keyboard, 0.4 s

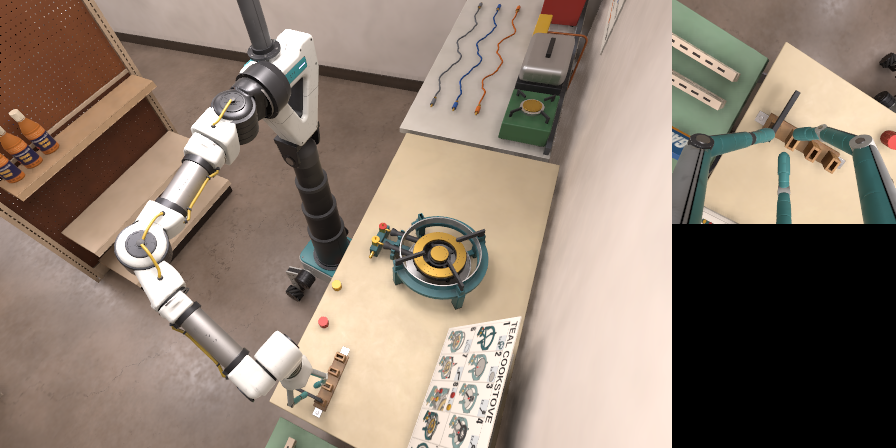R -233 1099 231, 1 100 -1, 41 1 91, 26, tips 0 -20 200, 17 9 199, -17 10 199. Base. Camera 1222, -12 82 56, 99 14 0

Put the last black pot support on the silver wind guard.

> a1 f15 s2
